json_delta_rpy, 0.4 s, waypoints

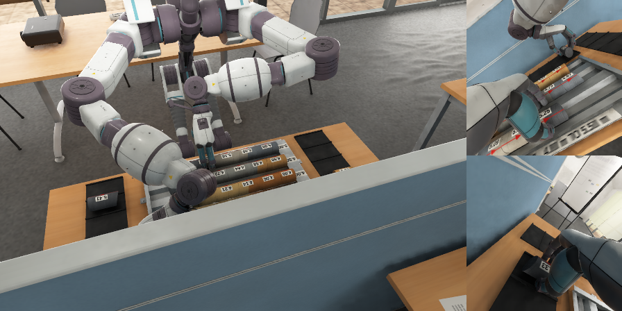R 899 -304 35, -1 -11 -99, -2 -99 11, 41, tips 22 27 153, 30 88 154, 6 89 154. L 608 -90 51, 10 -1 -100, -99 2 -10, 50, tips 22 -23 153, 30 -93 155, 5 -93 154. Base. Camera 1406 -232 873, -67 21 -71, 31 95 -1

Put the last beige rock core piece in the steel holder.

{"right": {"position": {"x": -2.7, "y": 1.6, "z": 51.2}, "rotation": {"roll": 0.0, "pitch": -0.1, "yaw": 3.0}, "grip": 0.22, "thumb": {"thumb_x": 2.8, "thumb_y": 28.2, "thumb_z": -8.2}, "index": {"index_x": -0.2, "index_y": -19.2, "index_z": -4.7}, "middle": {"middle_x": 0.1, "middle_y": -10.3, "middle_z": -2.7}}, "left": {"position": {"x": 16.4, "y": 36.8, "z": 38.3}, "rotation": {"roll": 0.2, "pitch": -0.1, "yaw": -14.8}, "grip": 0.41, "thumb": {"thumb_x": -1.0, "thumb_y": -0.3, "thumb_z": 0.0}, "index": {"index_x": 0.2, "index_y": 1.1, "index_z": 0.0}, "middle": {"middle_x": 0.5, "middle_y": 1.5, "middle_z": 0.0}}, "base": {"forward": 0.1, "left": 0.1, "turn_left": 0.0}}
